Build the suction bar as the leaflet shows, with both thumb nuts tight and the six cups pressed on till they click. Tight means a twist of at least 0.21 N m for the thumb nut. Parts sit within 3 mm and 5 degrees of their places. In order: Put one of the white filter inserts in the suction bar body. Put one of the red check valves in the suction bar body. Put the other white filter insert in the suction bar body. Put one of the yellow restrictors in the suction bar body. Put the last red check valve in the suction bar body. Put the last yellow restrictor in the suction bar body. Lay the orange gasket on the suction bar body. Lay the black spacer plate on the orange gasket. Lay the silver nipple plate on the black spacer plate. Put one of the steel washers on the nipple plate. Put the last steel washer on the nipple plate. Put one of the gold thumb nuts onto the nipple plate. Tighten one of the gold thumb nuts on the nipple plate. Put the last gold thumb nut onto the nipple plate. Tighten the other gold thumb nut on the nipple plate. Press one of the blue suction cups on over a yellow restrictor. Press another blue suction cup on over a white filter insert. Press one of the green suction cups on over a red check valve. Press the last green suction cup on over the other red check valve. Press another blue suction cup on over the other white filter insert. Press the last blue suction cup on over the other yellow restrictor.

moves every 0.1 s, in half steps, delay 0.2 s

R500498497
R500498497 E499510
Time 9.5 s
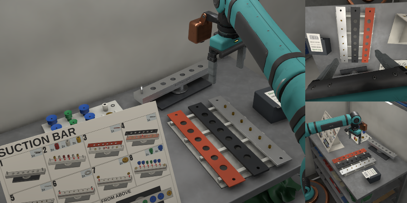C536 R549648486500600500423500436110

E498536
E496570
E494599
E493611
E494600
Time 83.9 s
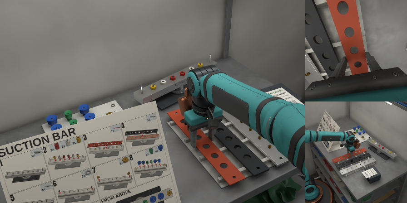C536 R532701476500600500410500457055

R485434626500564500500
R481452648500574500500
R481460658500578500500
R479464659502578500500
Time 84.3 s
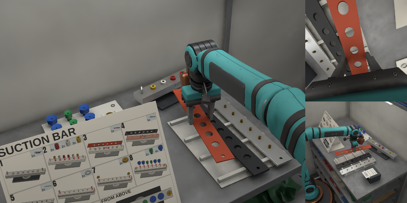C536 R530688491500600500402500483055

R475466660502576500500
R471472660502576500500
R468476661502574500500
R466480660500572500500
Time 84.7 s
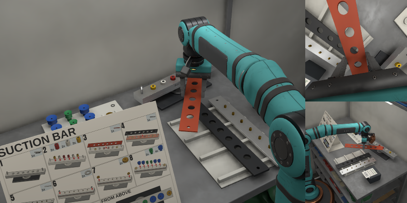C536 R527682518500600500404500527055

R465482656500570500500
R466488644500564500500
R470496627502556499500
R479516587501538499500
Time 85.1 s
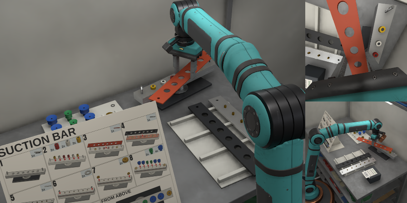C536 R521679544500600499423500564055

R489534547503522500500
R496532515
R499518502502502501500
hold
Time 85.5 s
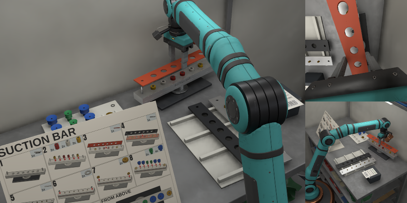C536 R518682559500600500439500579055

R500498497
hold
hold
hold
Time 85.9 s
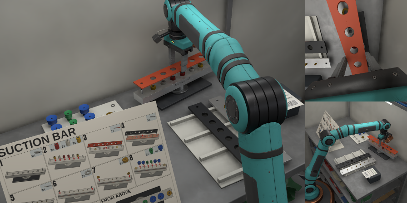C536 R518684559500600500439500579055

hold
R498496496
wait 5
R500498497
R500502497
R500508497
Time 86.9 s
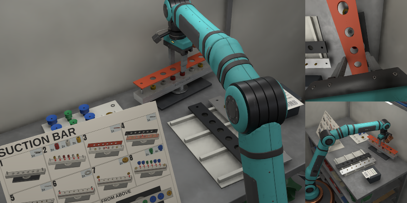C536 R518684559500600500439500579055

R500510497
R500512497
R500512497
R500512497
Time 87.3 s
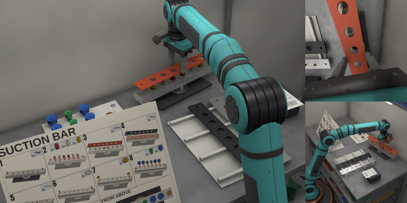C536 R517686559500600500439500579055

R500512497
R500510497
R500510497
R500512497
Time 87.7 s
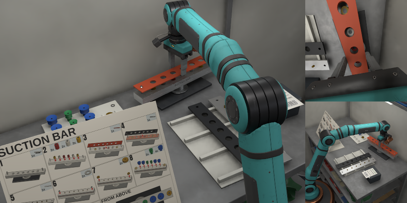C536 R517689559500600500439500579055

R500512497
R500512497
R500512497
R500512497
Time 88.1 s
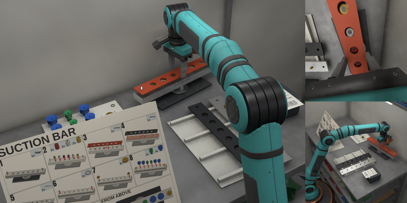C536 R517691559500600500439500579055

R500512497
R500508497
hold
hold
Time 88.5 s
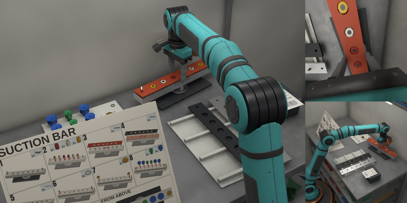C536 R517694559500600500439500579055

hold
R500498497501500498513
hold
hold
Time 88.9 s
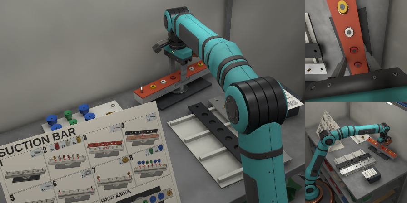C536 R517694559500600500439500579067

R500496497500500500500
hold
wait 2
R500470497
R503444492500498500500
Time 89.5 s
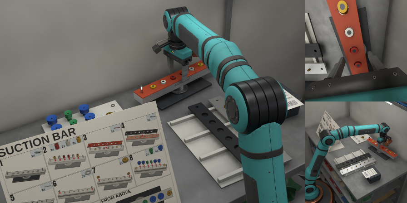C536 R517694559500600500439500579068

R513428470500484500500
R528434441500468500500
R545460405500448500500
R557484382500434500500
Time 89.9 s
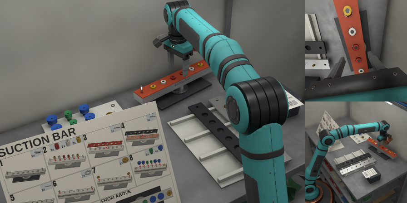C536 R519685556500600500434500575068

R564502368500424500500
R566510364500422500500
R565514363500424500500
R563516362500426500500
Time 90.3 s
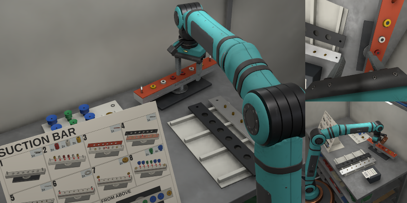C536 R529684536500600500410500543068

R562516360500428500500
R562516360500430500500
R561516359500432500500
R559518361500434498500
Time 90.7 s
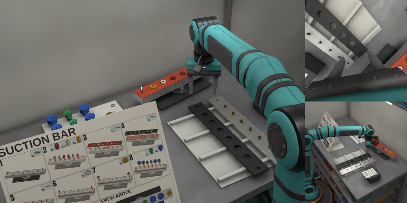C536 R539687513500600501400500502068

R556520366498436498500
R551526379498442500500
R536538412498460499500
R520548450500478500500
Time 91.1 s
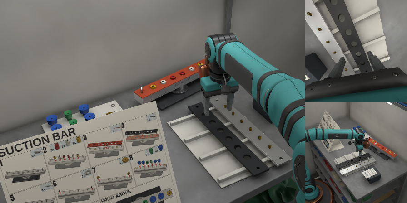C536 R549691491500600500406500466068

R507538479
R503522495500498500500
R502504496
hold
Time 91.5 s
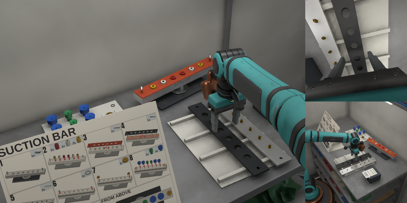C536 R551698485500600500410500457068

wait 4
R501516498
R501534498
R501548498
R501548498
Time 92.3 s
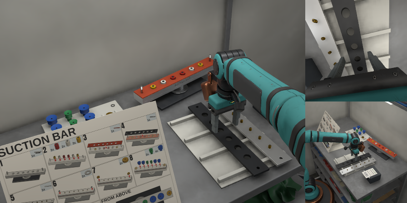C536 R551699485500600500410500457068

R501532498
hold
hold
hold
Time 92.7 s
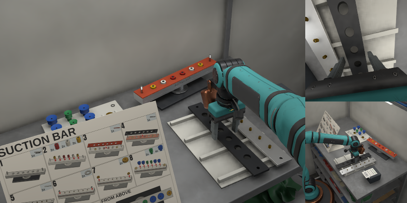C536 R552706485500600500410500457068

R501498498500500500460
R501498498500500500460
R501498498500500500460
R501498498500500500490
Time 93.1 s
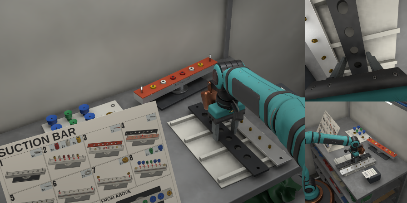C536 R552707485500600500410500457056

R501498498500500500490
R501498498500500500490
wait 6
R501500498
hold
hold
R500470500
R499440502500502500500
R491408518500510500500
R481400540500522500500
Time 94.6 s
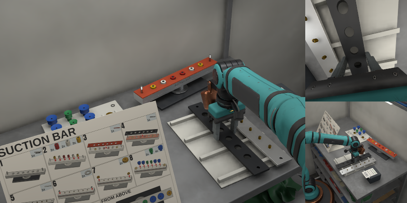C536 R552703485500600500410500457056

R466412579500542500500
R453434611500560500500
R442450632500570500500
R438458639500574500500
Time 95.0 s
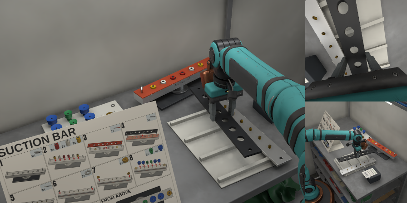C536 R547689496500600500403500475055

R436462640502576500500
R435464642502576500500
R433470642502576500500
R432474642502574500500
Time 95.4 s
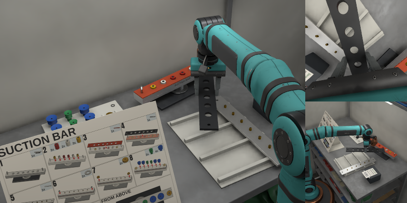C536 R537683519500600500402500519056

R431478641502574499500
R430480640502574499500
R434486630500568500500
R443496613501560502500
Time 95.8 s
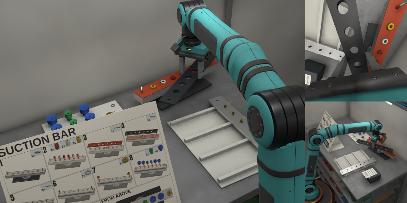C536 R526679543501600500419500559056

R460516576501540501500
R478532537501522501500
R491530511
hold
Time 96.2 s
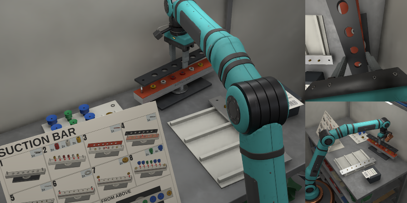C536 R518681559500600500438500579055

hold
hold
hold
hold
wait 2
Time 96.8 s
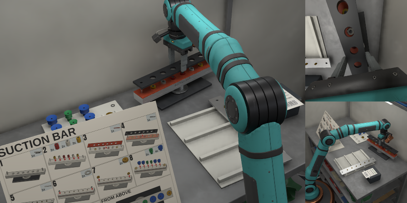C536 R518684559500600500439500579055

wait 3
R501494496
hold
hold
R500498497
R498502496
R498506496
R498508496
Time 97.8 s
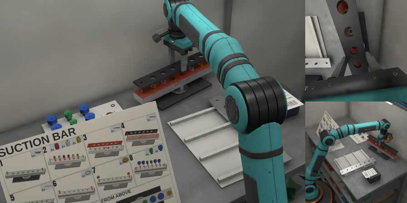C536 R518684559500600500439500579055

R500510497
R500510497
R500510497
R500510497
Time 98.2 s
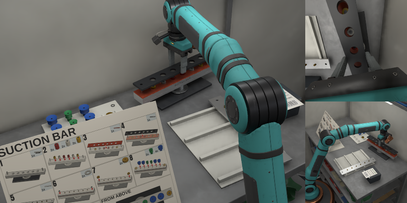C536 R517686559500600500439500579055

R500508497
R500508497
R500508497
R500510497
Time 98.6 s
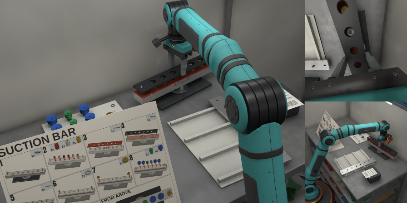C536 R517688559500600500439500579055

R500510497
R500510497
R500510497
R500510497
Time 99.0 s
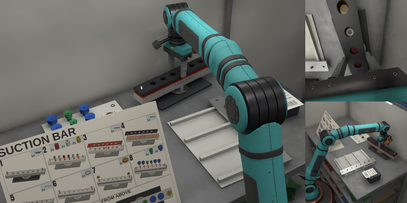C536 R517691559500600500439500579055

R500506497
hold
hold
hold
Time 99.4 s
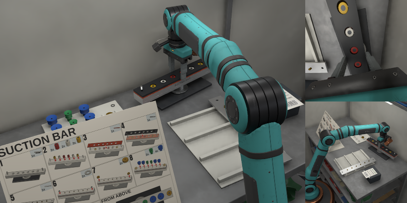C536 R517693559500600500439500579055

R501498496501500498512
hold
hold
hold
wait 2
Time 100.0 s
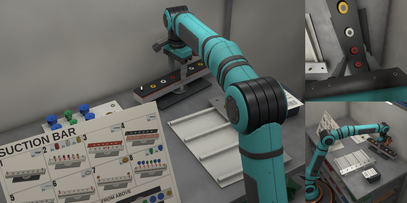C536 R517693559500600500439500579056

R500496497500500500500
hold
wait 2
R500468497
R504442495500498500500
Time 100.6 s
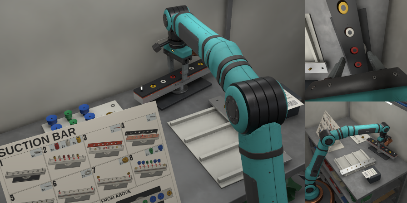C536 R517693559500600500439500579067

R521428473500486500500
R542438446500470500500
R567464416500452500500
R585490394500440500500
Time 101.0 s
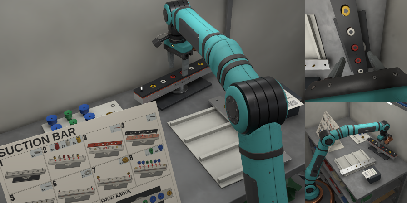C536 R519685557500600500436500577067

R595510383500432500500
R597516379500428500500
R597518379500426500500
R597518379500426500500
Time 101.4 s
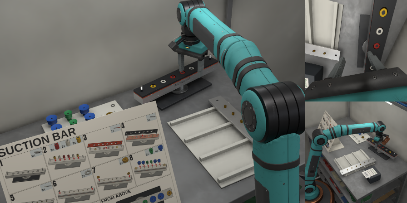C536 R533683541500600500414500551068

R596518380500426500500
R597516380500426500500
R598516380500426498500
R597518380500428498500
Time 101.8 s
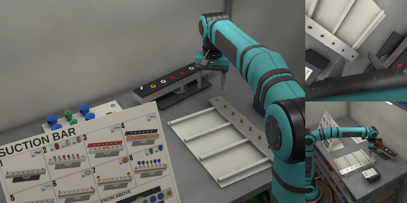C536 R549687521499600500401499511068

R594520384500432498500
R585524394500440500500
R561536423500456500500
R535546455
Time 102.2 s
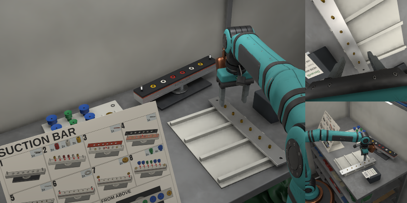C536 R565690502500600500404500471068

R512540481
hold
R502506496
hold
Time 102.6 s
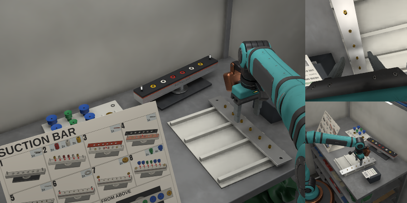C536 R571697495500600500410500457067

hold
hold
hold
R499496497500498500500
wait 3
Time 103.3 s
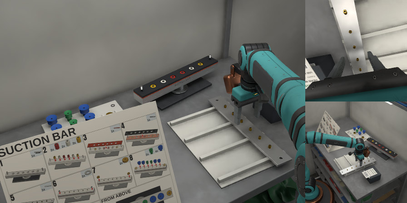C536 R571698494500600500410500457067

R501516498
R501534498
R501548498
R501546498
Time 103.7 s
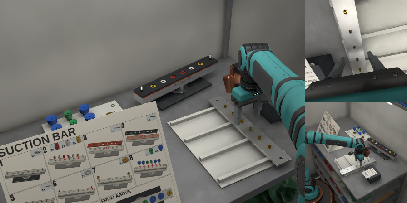C536 R571700494500600500410500456067

R499532497
hold
hold
hold
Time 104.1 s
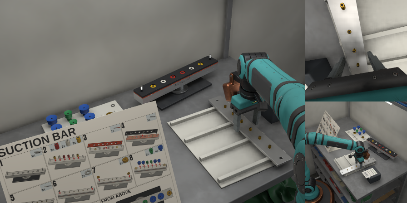C536 R571706495500600500410500456067

hold
R501498498501500498460
R501498498501500498460
R501498498500500500460
R501498498500500500490
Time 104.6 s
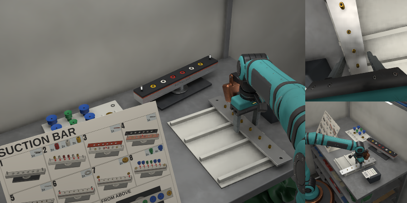C536 R571707495500600500410500456056

R501498498500500500490
R499498497501500498490
hold
hold
hold
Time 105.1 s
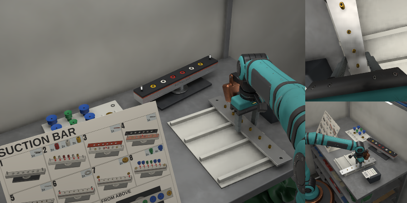C536 R571707495500600500410500456056

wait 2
R501468498
R498436499500502500500
R486406515502510501500
R467396535502524501500
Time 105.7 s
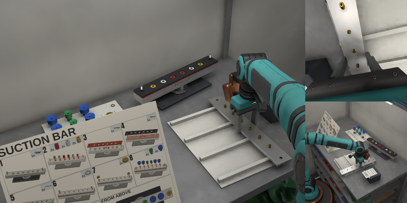C536 R571703495501600500410500456056

R443414570500542500500
R420434596500558500500
R407454616500568500500
R399462621502574500500
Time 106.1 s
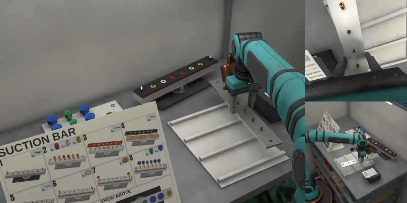C536 R563689504501600500403501476056

R398464621502574500500
R396466623502574502500
R396468623502574502500
R395470624500574502500
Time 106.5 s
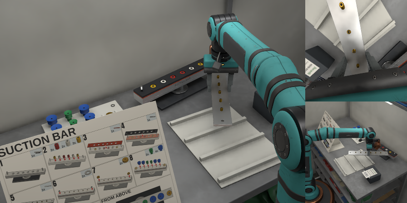C536 R547684524501600500402501519056

R397472622500574500500
R397474619500572500500
R402480611502568499500
R413490598503560500500
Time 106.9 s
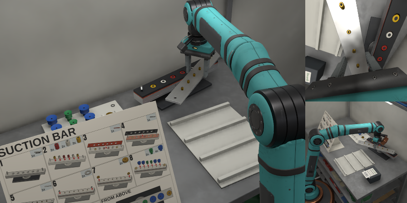C536 R530679545500600500419501559056

R441512566501542501500
R469530536
R491528511
R498514499
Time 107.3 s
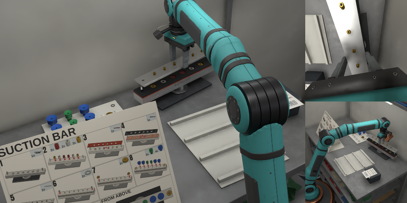C536 R518681559500600500439500579056

hold
hold
hold
hold
hold
